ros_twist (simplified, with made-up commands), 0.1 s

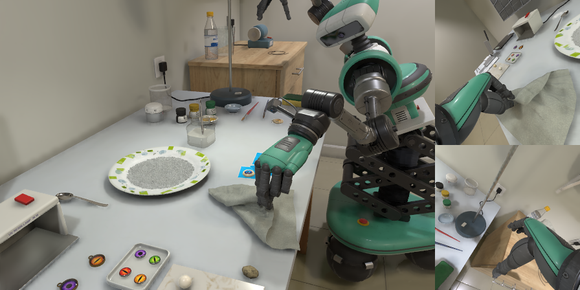R 521 28 323, 0 0 -100, 100 0 0, 96, tips 15 -12 123, 21 106 124, 4 106 125, -13 107 122, -28 104 102. L 333 884 44, 10 19 -98, -43 -88 -22, 0, tips 15 -38 125, 24 -50 126, 4 -48 126, -10 -43 56, -22 -42 51. Camera 210 1420 414, 35 -84 -42, -93 -37 -3

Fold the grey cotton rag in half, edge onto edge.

right_twist: {linear: {x: 0.000, y: 0.000, z: 0.000}, angular: {x: 0.00, y: 0.00, z: 0.00}}
right_gripper: {position: 0.096}
right_thumb: {thumb_x: 0.000, thumb_y: 0.000, thumb_z: 0.000}
right_index: {index_x: 0.000, index_y: 0.000, index_z: 0.000}
right_middle: {middle_x: 0.000, middle_y: 0.000, middle_z: 0.000}
right_ring: {ring_x: 0.000, ring_y: 0.000, ring_z: 0.000}
right_little: {little_x: 0.000, little_y: 0.000, little_z: 0.000}
left_twist: {linear: {x: 0.030, y: 0.046, z: 0.028}, angular: {x: 0.18, y: -0.07, z: -0.11}}
left_gripper: {position: 0.000}
left_thumb: {thumb_x: 0.000, thumb_y: 0.000, thumb_z: 0.000}
left_index: {index_x: 0.000, index_y: 0.000, index_z: 0.000}
left_middle: {middle_x: 0.000, middle_y: 0.000, middle_z: 0.000}
left_ring: {ring_x: 0.000, ring_y: 0.000, ring_z: 0.000}
left_little: {little_x: 0.000, little_y: 0.000, little_z: 0.000}
